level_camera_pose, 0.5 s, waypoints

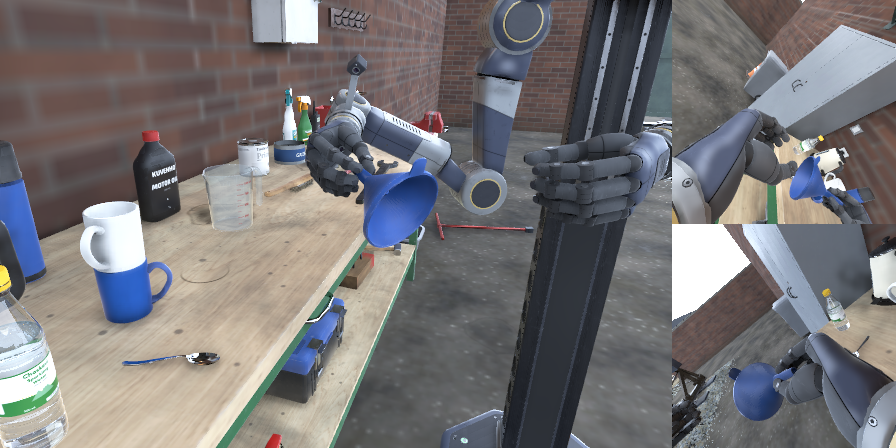R 33 152 598, 51 29 -81, -85 -1 -53, 8, tips 15 34 124, 21 56 126, 3 58 126, -13 51 121, -28 53 109. L 227 117 479, -97 11 22, 20 -14 97, 32, tips 15 -24 125, 21 -70 125, 4 -70 125, -12 -70 122, -28 -73 109. Camera 422, 0 36 93, 100 -1 0
R508538399551529419415499447008t500500500i500500500m500500500r500500500l500500500 L557529370403511522520486597032t500500500i500500500m500500500r500500500l500500500

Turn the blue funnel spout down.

R517533384563506422424486437000t501517494i499489496m501491496r500501500 L557529370403511521520486597031t500500501m500501500r500499500
